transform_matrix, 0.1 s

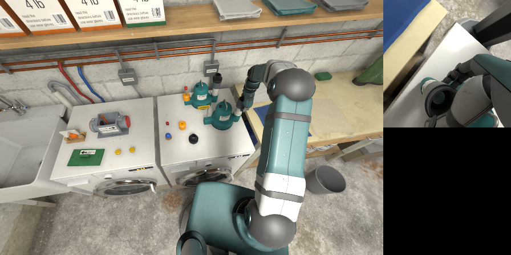R 683 48 188, 56 20 -80, -76 -26 -60, 65, tips 15 5 125, 21 86 126, 4 85 125. Base. Head 15 58. Camera 7 191 879, 51 14 -85, 26 -97 0
matrix: 0.327 -0.758 0.565 0.683 -0.945 -0.261 0.196 0.048 -0.001 -0.598 -0.802 0.188; gripper: 0.065; thumb: 0.015 0.005 0.125; index: 0.021 0.086 0.126; middle: 0.004 0.085 0.125
base: 0.000 0.000 0.000
head: 0.262 1.012

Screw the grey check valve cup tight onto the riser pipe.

matrix: 0.264 -0.773 0.577 0.683 -0.964 -0.211 0.159 0.048 -0.001 -0.599 -0.801 0.188; gripper: 0.072; thumb: 0.015 0.002 0.125; index: 0.021 0.091 0.126; middle: 0.004 0.090 0.125
head: 0.260 1.010
